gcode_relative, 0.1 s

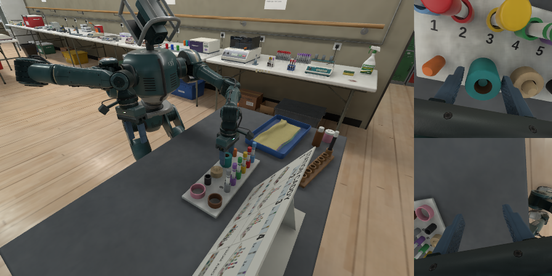R 428 -243 913, 18 0 -98, -92 -35 -17, 60. L 584 64 785, 1 0 -100, 34 -94 1, 58. Base. Camera 1098 -404 1333, -68 49 -55, 57 82 1

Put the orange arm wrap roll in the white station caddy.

T2 G91 G1 X0.0 Y0.1 Z1.4
